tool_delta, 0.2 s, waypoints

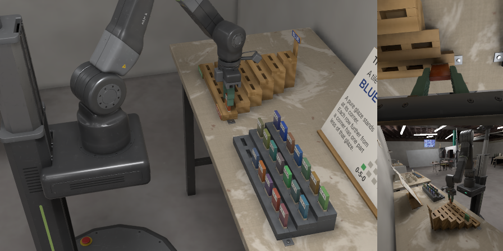R 104 917 1385, 0 100 1, 20 1 -98, 35. Base. Camera 1802, -2 59 80, 100 3 0

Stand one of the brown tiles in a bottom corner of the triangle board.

R500500500499500500510 B500500500
